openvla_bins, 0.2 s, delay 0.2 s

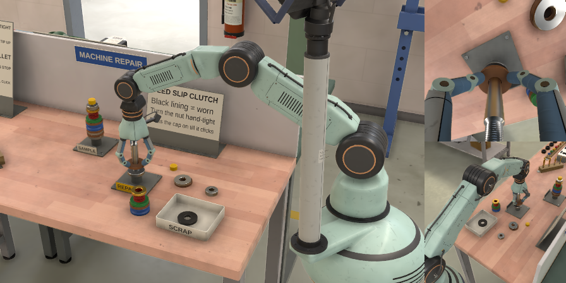R -237 56 1709, -2 86 51, 22 50 -84, 41, tips 0 -27 145, 25 15 145, -24 15 145. Base. Camera 1000, 1 -86 -50

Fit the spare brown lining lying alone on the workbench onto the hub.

128 128 128 128 128 128 74 128 112 133 146 138 135 110 138 135 128 128 128
